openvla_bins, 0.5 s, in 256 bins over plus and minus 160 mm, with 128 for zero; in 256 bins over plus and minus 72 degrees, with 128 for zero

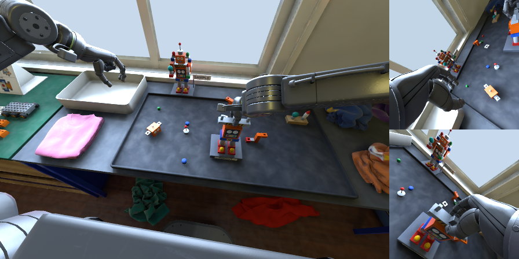R 134 -32 487, -2 62 79, 12 -78 62, 19, tips 13 23 104, 20 55 105, 5 55 105, -8 35 48, -18 35 43. L -254 -158 467, 0 61 79, -62 62 -48, 30, tips 13 -18 104, 20 -60 105, 5 -61 105, -9 -34 55, -18 -33 49. Base. Camera 553, 0 -61 -79

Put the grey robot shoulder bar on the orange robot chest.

128 128 128 128 128 128 12 128 129 127 128 128 128 128 128 128 128 129 127 128 128 128 128 128 128 128 128 128 96 128 128 128 128 128 128 128 128 128 128 128 128 128 128 128 128 128 128
